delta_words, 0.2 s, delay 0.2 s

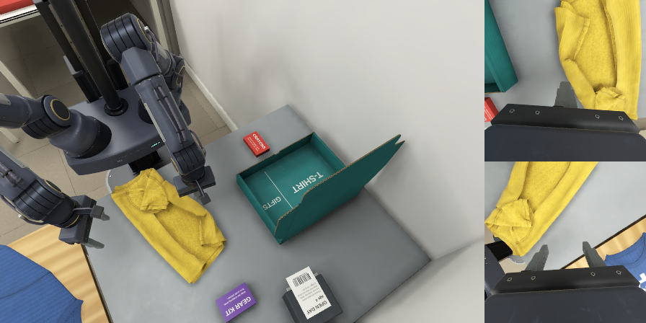R -384 823 265, 21 98 1, 3 0 -100, 68. L -134 887 404, 0 100 0, -93 0 -37, 0. Base. Camera 985, 0 86 51, 100 0 0

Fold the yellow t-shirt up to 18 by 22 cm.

R right 21 down 18 away 1 tipaway 1 ccw 7 tipright 1 close 4 L right 5 down 7 away 2 tipnear 3 cw 10 tipleft 1 open 11 B500500500
